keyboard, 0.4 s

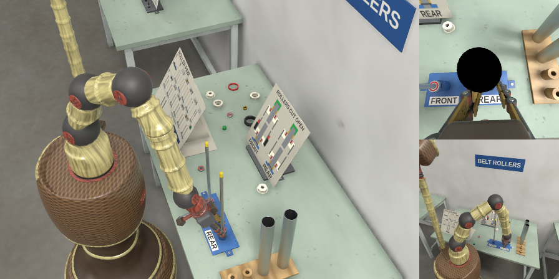R -10 1474 933, 38 91 13, 34 0 -94, 38. Base. Camera 1539, -2 73 68, 100 3 0

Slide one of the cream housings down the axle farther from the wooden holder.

> a40 r53 s16 z24
